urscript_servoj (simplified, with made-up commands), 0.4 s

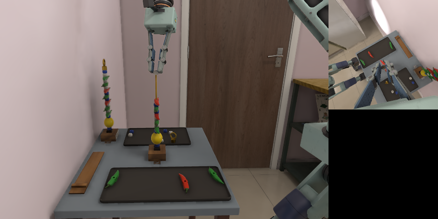R joints 49 36 23 62 12 88 -100, 542 -231 1080, 15 39 -91, 94 -35 0, 17. Torso joints 286. Camera 598 501 1170, -10 -95 -30, -99 11 0
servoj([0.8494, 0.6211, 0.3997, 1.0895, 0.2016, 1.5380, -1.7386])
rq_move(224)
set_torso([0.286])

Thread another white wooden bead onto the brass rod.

servoj([0.8635, 0.6414, 0.3942, 1.2325, 0.1991, 1.3859, -1.7911])
rq_move(234)
